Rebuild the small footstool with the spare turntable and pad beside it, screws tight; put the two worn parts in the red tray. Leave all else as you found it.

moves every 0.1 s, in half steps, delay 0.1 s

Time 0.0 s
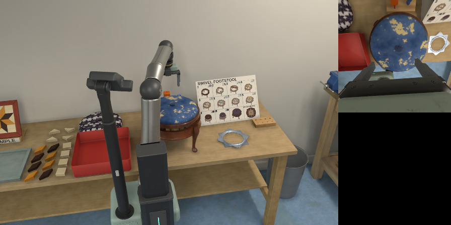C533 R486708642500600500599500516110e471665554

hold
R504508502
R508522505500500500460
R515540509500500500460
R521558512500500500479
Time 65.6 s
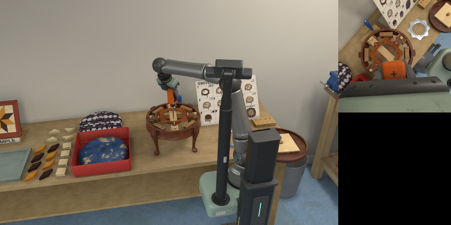C533 R495713626526591534579500439042e560666566

hold
hold
R500506500
R500516500
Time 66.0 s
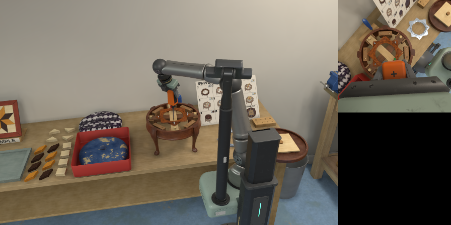C533 R495714625526591533579500439042e561666566

R500518500
R500514498
R500512498
R498514500
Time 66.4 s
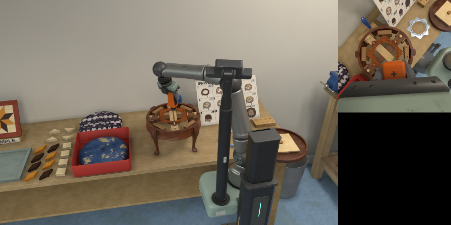C533 R495717625526591533579500439042e561666565

R498516500
R498518502
hold
hold
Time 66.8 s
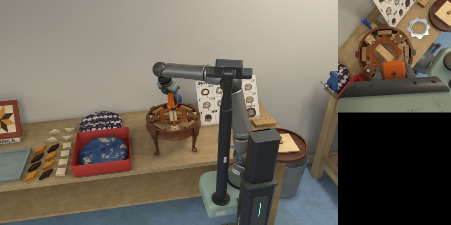C533 R495717625526590534579500439042e561666565

hold
hold
R498516502
hold
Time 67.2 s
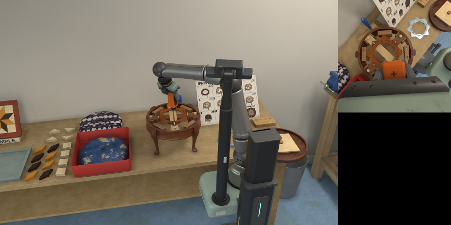C533 R495717625526590534579500439042e561666565

hold
hold
hold
R498514500
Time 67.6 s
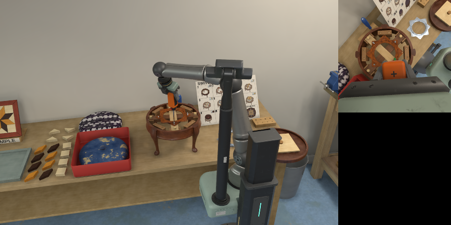C533 R495717625526590534579500439042e561666565

hold
hold
R498506502
R498496502
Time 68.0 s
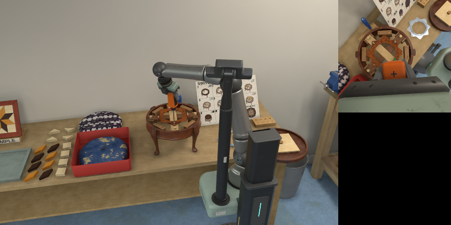C533 R495717625526590534579500439042e561666565

R498488500
R500480500
hold
R500494500
